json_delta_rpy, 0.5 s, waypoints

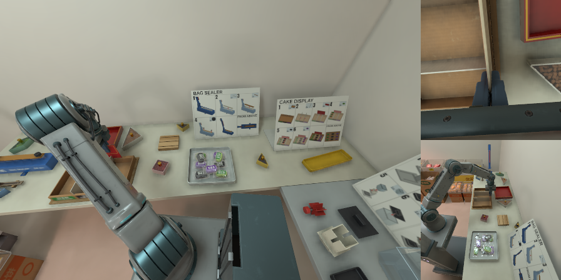R 496 -417 109, 0 0 -100, 17 -99 0, 2. Base. Head -86 46. Camera -71 70 723, 5 -70 -72, -100 -7 0

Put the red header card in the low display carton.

{"arm": {"position": {"x": -0.2, "y": 0.6, "z": -26.8}, "grip": 0.00}, "base": {"forward": 0.1, "left": 0.0, "turn_left": 0.0}, "head": {"pan": 0.5, "tilt": 0.0}}
